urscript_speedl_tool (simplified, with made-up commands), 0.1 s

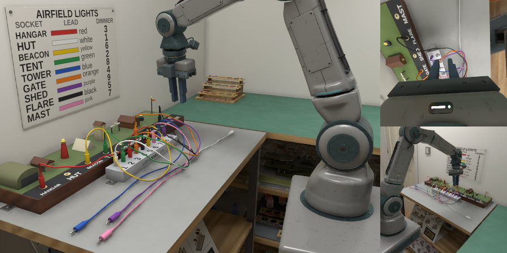R -33 263 1074, 8 99 12, 81 0 -59, 21. Base. Camera 426, 0 31 95, 100 0 0

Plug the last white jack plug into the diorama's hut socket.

speedl(in_tool([0.194, 0.102, 0.081, 0.03, 0.81, -0.16]), a=5)
rq_move(207)
set_base([0.000, 0.000, 0.00])
